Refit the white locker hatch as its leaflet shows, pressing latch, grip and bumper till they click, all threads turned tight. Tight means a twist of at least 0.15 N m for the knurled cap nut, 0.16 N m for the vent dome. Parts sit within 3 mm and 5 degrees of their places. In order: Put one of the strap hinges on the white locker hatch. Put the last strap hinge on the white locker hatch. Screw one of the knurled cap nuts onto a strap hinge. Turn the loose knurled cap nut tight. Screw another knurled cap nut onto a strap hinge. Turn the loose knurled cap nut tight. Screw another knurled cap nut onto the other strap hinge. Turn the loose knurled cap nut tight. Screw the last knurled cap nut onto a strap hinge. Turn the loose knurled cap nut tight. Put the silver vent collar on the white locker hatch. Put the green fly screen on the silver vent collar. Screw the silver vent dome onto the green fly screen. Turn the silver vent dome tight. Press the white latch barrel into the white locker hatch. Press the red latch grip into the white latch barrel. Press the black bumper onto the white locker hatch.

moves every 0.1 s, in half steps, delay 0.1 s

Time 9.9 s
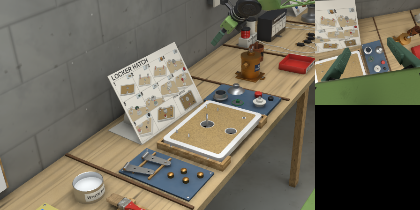C529 R555659674466573559563471572104e680597588

hold
R500498500
R500490500e500490500
R500482500e500480500
R500472500e500472500
R500466500e500466500
R500458500e500460500
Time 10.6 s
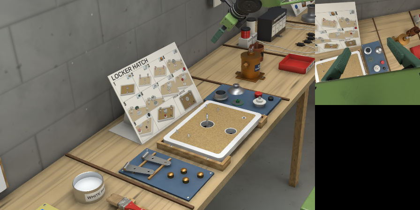C529 R554654674466573559563471572104e680591588

R500450500e502458499
R500452500e502458499
R500454500e500458500
R500458500e500458500
R500460500e500458500
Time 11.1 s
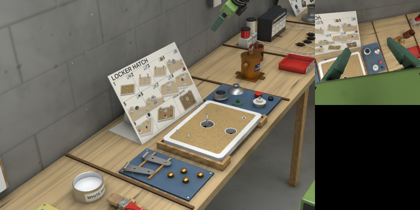C529 R554642674466573559563471572104e680580588

R500458500e500458500
R500456500e500458500
R500460500e500458500
R500460500e500458500
R500460500e500458500
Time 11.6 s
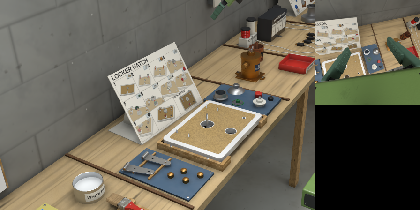C529 R554630674466573559563471572104e680568588

R500458500e500458500
R500460500e500458500
R500458500e500458500
R501458502e500458500
R500458500e500458500
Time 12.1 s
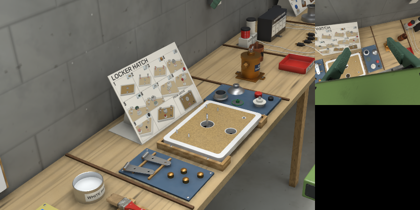C529 R554619674466573559563471572104e680557588

R500460500e500458500
R500458500e500458500
R500460500e500458500
R500458500e500458500
R500458500e500458500
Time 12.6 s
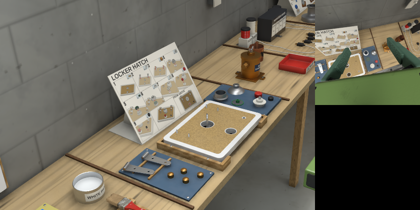C529 R555608674466573559563471572104e680546588

R500458500e500458500
R500458500e500458500
R500458500e500458500
R500462500e500458500
R500470500e498458501
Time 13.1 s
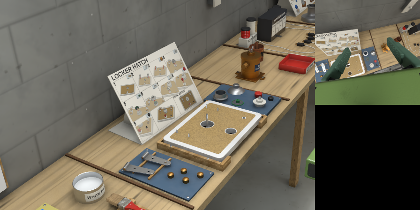C529 R555596674466573559563471572104e680534588

R500480500e498470501
R500490500e500486500
hold
hold
hold
B500497506
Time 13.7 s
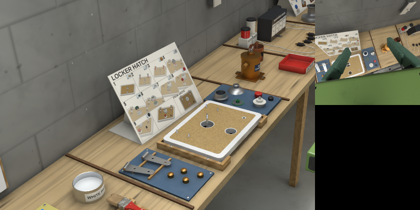C529 R555593674466573559563471572104e680530588

B500490516
B500483528
B500476539
B500470549
B499464558
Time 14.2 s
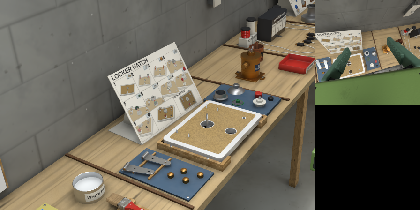C529 R551593668461573556556471578104e685530596

B496459566
B493455572
B491452576
B489451578
B485452578
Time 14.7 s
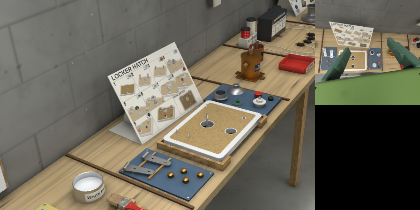C529 R549593649448573544534471590104e697530614

B482454577
B481456575
B480460571
B479466564
B481472556
